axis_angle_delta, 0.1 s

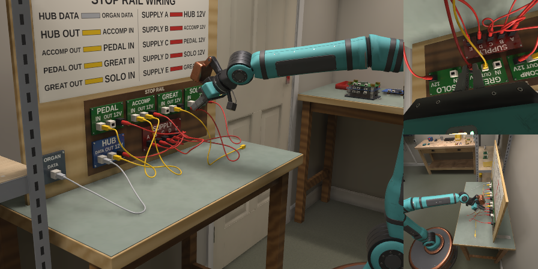R 688 -196 1043, 64 -42 -64, 55 84 1, 10. Base. Camera 577 1347 1374, 6 -96 -27, -100 -6 1

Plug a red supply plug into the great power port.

position: 0.7 -0.5 -0.4; rotation: -0.21 -0.19 -0.96 0.4; gripper: 0.0
base: 0.0 0.0 0.0
